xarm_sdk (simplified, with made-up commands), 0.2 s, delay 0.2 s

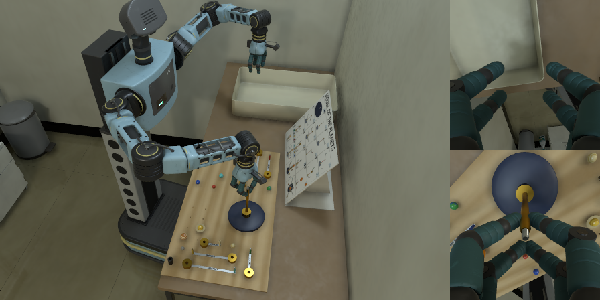R 523 -222 156, 0 0 -100, -46 -89 0, 3, tips 18 -9 130, 19 10 130, -19 5 130, -19 -4 130. L 387 371 272, 0 0 -100, 0 -100 0, 43, tips 19 30 131, 19 -29 131, -19 -29 131, -19 29 131. Base. Camera 738 -1008 1175, -24 66 -71, 94 34 0
right.set_servo_cartesian([523.1, -221.7, 156.3, 179.8, -0.2, -27.6])
right.set_gripper_position(24)
right.move_thumb(18.1, -9.3, 129.9)
right.move_index(18.6, 10.0, 130.2)
right.move_middle(-18.6, 5.2, 130.1)
right.move_ring(-18.6, -4.3, 130.2)
left.set_servo_cartesian([387.2, 370.9, 271.8, 179.9, 0.2, 0.0])
left.set_gripper_position(326)
left.move_thumb(18.6, 29.6, 131.0)
left.move_index(18.6, -29.4, 131.0)
left.move_middle(-18.6, -29.4, 131.0)
left.move_ring(-18.6, 29.4, 131.0)
base.move(0.0, 0.0, 0.0)

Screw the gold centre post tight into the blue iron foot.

right.set_servo_cartesian([523.0, -220.2, 156.8, 180.2, -0.1, -31.4])
right.set_gripper_position(60)
right.move_thumb(17.9, -12.8, 130.1)
right.move_index(18.6, 13.4, 130.3)
right.move_middle(-18.6, 8.6, 130.2)
right.move_ring(-18.6, -7.8, 130.4)
left.set_servo_cartesian([386.7, 370.9, 271.7, 180.0, 0.1, 0.0])
left.set_gripper_position(327)
left.move_thumb(18.6, 29.5, 131.3)
left.move_index(18.6, -29.4, 131.5)
left.move_middle(-18.6, -29.4, 131.5)
left.move_ring(-18.6, 29.4, 131.5)
base.move(0.0, -0.1, 0.0)
